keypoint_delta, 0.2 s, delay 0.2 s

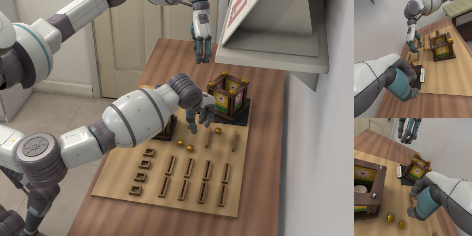R 77 1033 1259, -1 100 3, 64 -2 77, 33, tips 21 31 153, 33 85 154, 9 85 154. L 87 947 1566, -2 100 -1, -28 1 96, 29, tips 21 -33 153, 34 -83 155, 9 -83 154. Base. Camera 1114, 0 62 78, 100 0 0

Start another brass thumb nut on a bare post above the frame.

R564523541508501492499499509t500500500i500500500m500500500 L507500508503500498501500507t500500500i500500500m500500500 B500500500
